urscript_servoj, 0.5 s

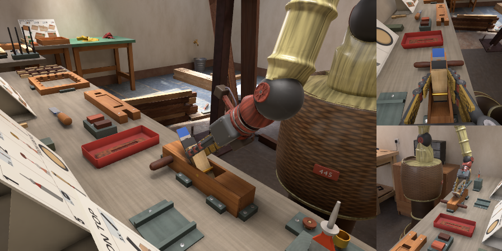R joints 12 0 74 87 -72 48 -28, 397 -275 873, -13 -69 -71, -98 18 0, 43. Torso joints 267. Camera 852 51 1209, -70 -56 -43, -63 78 2
servoj([0.2076, -0.0054, 1.2832, 1.5103, -1.2553, 0.8290, -0.4825])
rq_move(172)
set_torso([0.267])

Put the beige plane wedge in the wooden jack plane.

servoj([0.2103, -0.0001, 1.2764, 1.5109, -1.2458, 0.8256, -0.4973])
rq_move(135)
